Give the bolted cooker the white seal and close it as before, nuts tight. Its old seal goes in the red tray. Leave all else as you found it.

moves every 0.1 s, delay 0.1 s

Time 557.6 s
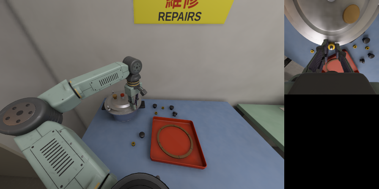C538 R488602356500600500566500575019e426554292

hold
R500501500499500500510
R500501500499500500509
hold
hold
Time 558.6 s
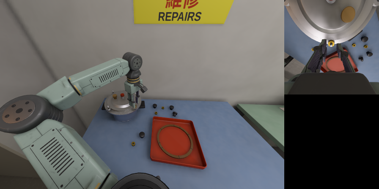C538 R489596356500600500566500575032e427552292

R538486508498488501500
R550493510497480502500
R558498511496474503500e544488539
R561500512496470504500e549497543
R562500512496469505500e554497540
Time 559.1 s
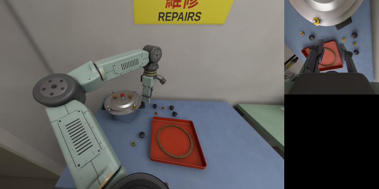C538 R513591361497600494540507591047e443543305

R562500512497469505500
R564500512497469506500
R560501511497469507500
R556503511498469507500
R548511509498469508500
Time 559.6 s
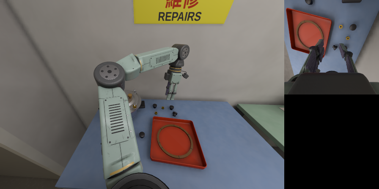C538 R544591367492598484485515598047e473541323

R539524508498469508500
R529539506498469509500
R519551505499470509500
R511554502500470510500
R505547501500470511500
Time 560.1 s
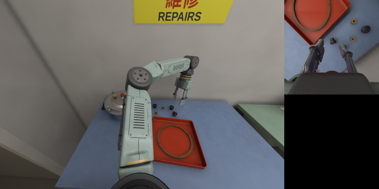C538 R561608370487596474434511574047e496548330

R501535500500473510500
R499523500500479508500
R499515500500487505500
R500509500500494502500
R500505500
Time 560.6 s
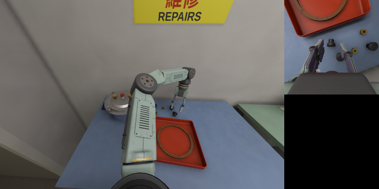C538 R561622370484594468411500546047e501556333

hold
R500501500
R500501500
hold
hold
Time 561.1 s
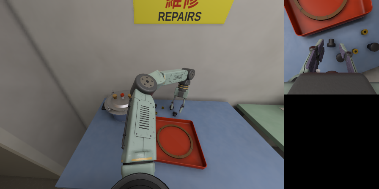C538 R561624370484594468411500545047e501556333

hold
R500510500499500500500
R501520499499500501500
R501524499499500501500
R501518500
R500512500
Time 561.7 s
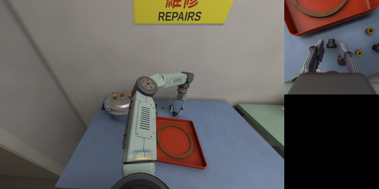C538 R562631370483593467411500545047e502560334

R500507500
R500503500
hold
hold
R500500500499500500476
hold
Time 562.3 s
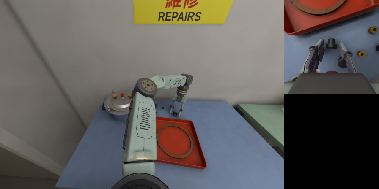C538 R562634370483593467411500545047e502562335

R500500500500500500500
hold
R500500500
hold
hold
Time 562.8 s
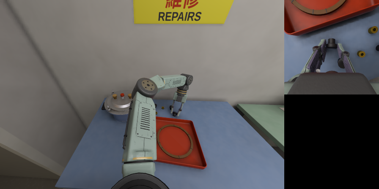C538 R562634370483593467411500545033e502562335

hold
hold
hold
R500494500503500498500
R500489500507500496500e485481495
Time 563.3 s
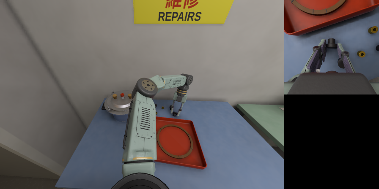C538 R562634370483593467411500545033e502562335

R500488500513500494500e475473492
R499493500517500492500e464480492
R499495499520500490500e456487492
R499497498520500489500e456494492
R499497497519500490500e458502492
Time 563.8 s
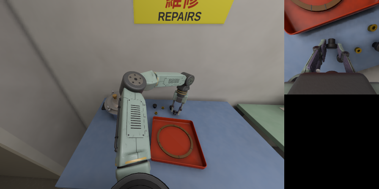C538 R561630370494599491411499545033e488553331

R498498497519500490500e459508492
R498499497520500489500
R498500496520500489500e467499488
R498501496520500490500e469509491
R499502497519500490500e472515493
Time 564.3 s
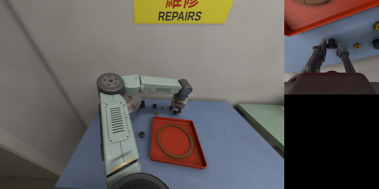C538 R561629368513596526410500545033e468553326

R499503499519500490500
R499504499519500491500
R500505500516500492500
R501507500511500494500
R500507501506500497500
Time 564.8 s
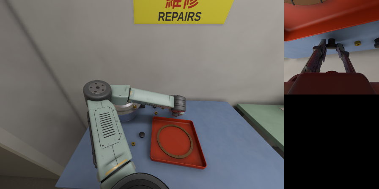C538 R560630367527579555410500544033e457559323

R500505501
R500503500
R500501500
hold
hold
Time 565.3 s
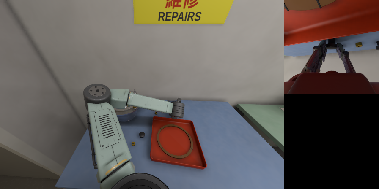C538 R560633367530575559410500545033e456562323

R500500500500500500515
hold
hold
hold
hold
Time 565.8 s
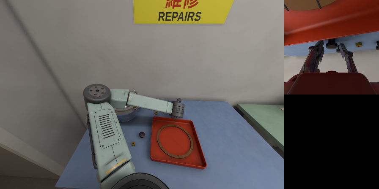C538 R560633367530575559410500545048e456562323

hold
R500496500
R500488500499500501500
R500484502495500503500
R500485503489500506500
R502489504484500508500
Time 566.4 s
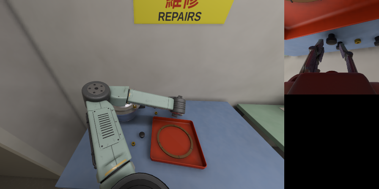C538 R560628368527579555410500545048e456559323

R503493504482500509500
R502496503482500508500
R501498502483500508500
R501499501483500509500
R501499500482500509500
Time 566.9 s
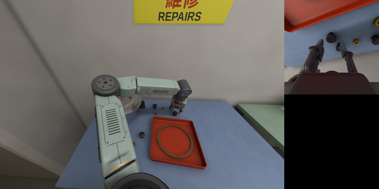C538 R561625369514595529411500545048e466554326

R500499499482500509500
R499500499482500509500
R500500499486500507500
R500500500493500504500
hold
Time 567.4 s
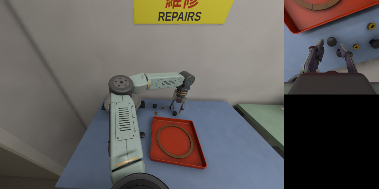C538 R561625369501600500411501545048e478557331

R500500500
hold
R499505499
R498513498
R498518498
R499517499
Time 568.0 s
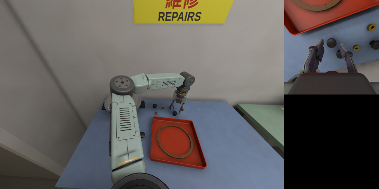C538 R561627369500600500411500545048e479558331

R500512499
R500507500
R500504500
hold
hold
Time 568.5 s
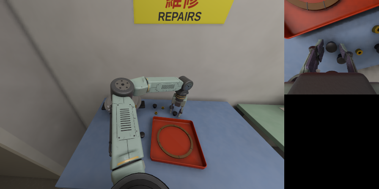C538 R561633368500600500411500545048e479560332

R500500500500500500475
hold
hold
hold
hold
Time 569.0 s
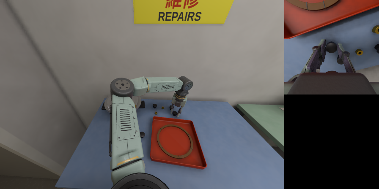C538 R561633368500600500411500545033e479560332

hold
hold
hold
hold
hold
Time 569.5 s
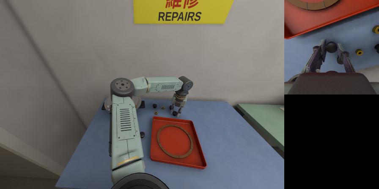C538 R561633368500600500411500545032e479560332

R500490500
R500478500500498500500
R500463500500491500500
R500452500500483500500
R499442500500473500500e501479493
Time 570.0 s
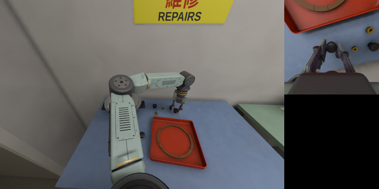C538 R561622368500600500407500538032e479556331

R496437499500466500500e500480493
R491437499500462500500e497484493
R484439498500461500500e494481490
R476451496499461500500e486482487
R468464494499461501500e479489488
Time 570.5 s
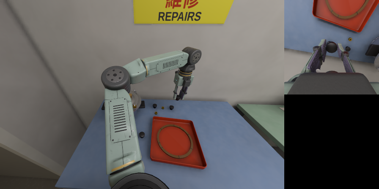C538 R556591367501600501403501477032e477546326

R458480493499462501500e468494486
R450493492499463500500e459494480
R442499491499462500500e452497475
R437501490500461500500e450506474
R437501490499462501500e453505470
